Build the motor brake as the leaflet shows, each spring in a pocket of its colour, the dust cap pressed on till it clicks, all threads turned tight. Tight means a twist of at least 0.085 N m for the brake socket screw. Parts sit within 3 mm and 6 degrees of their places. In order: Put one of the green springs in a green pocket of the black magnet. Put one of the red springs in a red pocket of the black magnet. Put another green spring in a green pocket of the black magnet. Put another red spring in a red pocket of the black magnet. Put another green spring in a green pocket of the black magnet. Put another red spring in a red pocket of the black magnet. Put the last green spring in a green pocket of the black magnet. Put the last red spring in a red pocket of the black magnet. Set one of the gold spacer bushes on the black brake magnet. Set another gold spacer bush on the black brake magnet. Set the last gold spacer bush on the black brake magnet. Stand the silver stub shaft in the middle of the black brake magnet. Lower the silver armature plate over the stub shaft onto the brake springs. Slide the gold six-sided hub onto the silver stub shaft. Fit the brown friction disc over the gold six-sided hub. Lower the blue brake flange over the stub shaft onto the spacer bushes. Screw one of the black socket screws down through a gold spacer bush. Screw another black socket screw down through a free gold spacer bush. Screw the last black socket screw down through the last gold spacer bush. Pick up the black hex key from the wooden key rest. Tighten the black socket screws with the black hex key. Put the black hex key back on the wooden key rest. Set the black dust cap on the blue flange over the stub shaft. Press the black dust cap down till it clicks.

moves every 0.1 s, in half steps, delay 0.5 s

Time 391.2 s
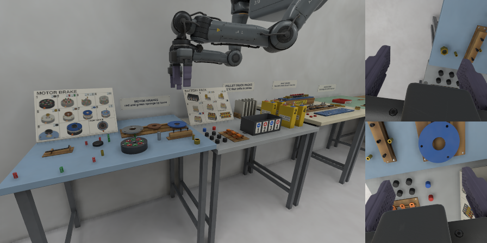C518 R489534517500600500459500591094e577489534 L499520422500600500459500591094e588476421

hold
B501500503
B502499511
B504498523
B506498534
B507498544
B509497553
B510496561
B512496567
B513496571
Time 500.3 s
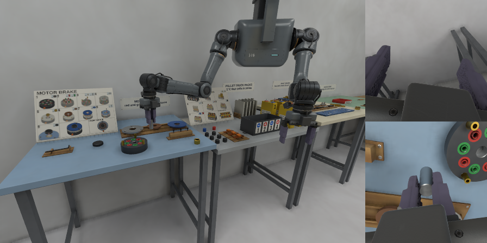C518 R454573459501600501428501430019e522531510 L618578413500600500400500509094e663535491

R495538493
R498522498
hold
R500500500
hold
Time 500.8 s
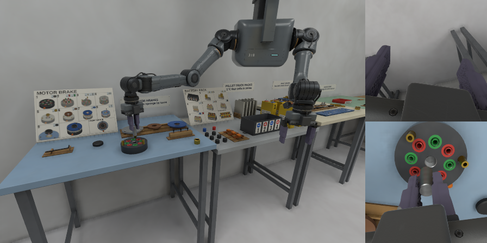C518 R439578445501600500428501430019e508515502 L618578413500600500400500509094e663535491

hold
hold
R498502500
R500506498
R500508498
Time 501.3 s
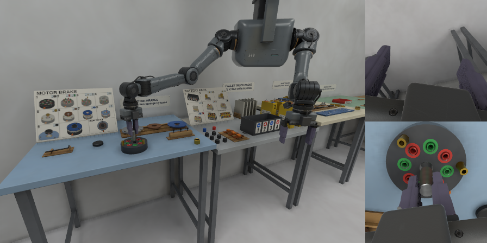C518 R439582445500600500428500430019e507514502 L619578414500600500400500509094e663535491

R500510498
R500510500
R500510500
R500510500
R500510500
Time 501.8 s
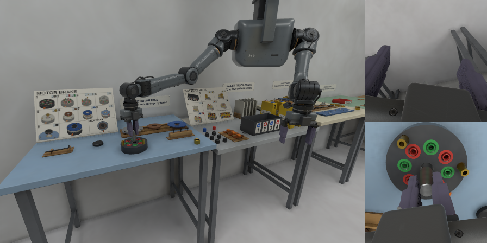C518 R439583445500600500428500430019e507514502 L619578414500600500400500509094e663535491

R500510500
R500510500
R500510500
R498510500
R498506500
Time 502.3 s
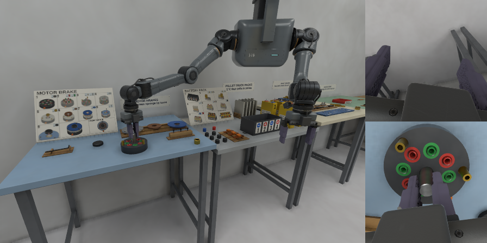C518 R439587445500600500428500430019e506513501 L619578413500600500400500509094e663535491

hold
R500500500
hold
R500502500500500500510
R500502500500500500509
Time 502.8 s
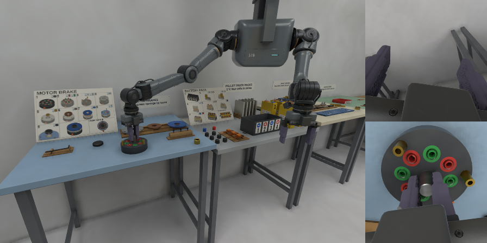C518 R439589445500600500428500430019e505511500 L619578414500600500400500509094e663534491

hold
hold
hold
hold
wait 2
R500496500
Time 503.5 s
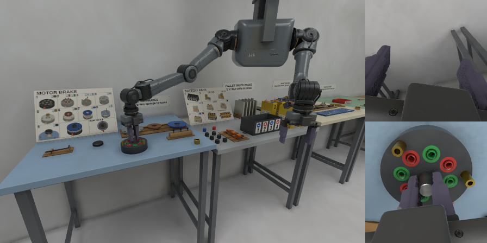C518 R439589445500600500428500430019e506511500 L619578413500600500400500509094e663534491

R500478500
R502458498
R529450495500496500500
R563454492500490500500
R592472493500488500500
